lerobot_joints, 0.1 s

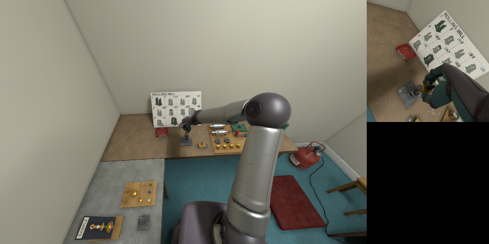R joints 5 41 29 98 -26 12 0, 583 212 963, 0 -2 -100, 80 60 -1, 20, tips 13 29 123, 24 63 125, 6 67 125, -10 43 56, -22 42 51. Torso joints 724. Base. Camera 23 165 1611, 70 9 -71, 13 -99 0
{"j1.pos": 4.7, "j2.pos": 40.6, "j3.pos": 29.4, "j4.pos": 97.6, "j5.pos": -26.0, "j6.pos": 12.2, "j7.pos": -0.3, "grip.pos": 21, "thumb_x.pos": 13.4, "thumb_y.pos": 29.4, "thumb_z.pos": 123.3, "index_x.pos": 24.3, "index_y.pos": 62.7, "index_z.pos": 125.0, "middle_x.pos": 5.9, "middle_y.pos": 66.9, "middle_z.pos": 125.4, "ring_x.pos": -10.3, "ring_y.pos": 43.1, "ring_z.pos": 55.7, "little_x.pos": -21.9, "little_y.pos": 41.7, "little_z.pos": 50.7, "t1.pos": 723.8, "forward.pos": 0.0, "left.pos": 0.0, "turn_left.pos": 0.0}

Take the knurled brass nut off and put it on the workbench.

{"j1.pos": 23.5, "j2.pos": 55.1, "j3.pos": 54.9, "j4.pos": 89.8, "j5.pos": -26.5, "j6.pos": 28.4, "j7.pos": -35.0, "grip.pos": 6, "thumb_x.pos": 13.2, "thumb_y.pos": 39.4, "thumb_z.pos": 120.6, "index_x.pos": 23.2, "index_y.pos": 57.2, "index_z.pos": 123.4, "middle_x.pos": 5.8, "middle_y.pos": 58.4, "middle_z.pos": 122.4, "ring_x.pos": -10.5, "ring_y.pos": 43.4, "ring_z.pos": 55.5, "little_x.pos": -21.5, "little_y.pos": 41.7, "little_z.pos": 50.6, "t1.pos": 723.8, "forward.pos": -0.1, "left.pos": 0.0, "turn_left.pos": 0.0}
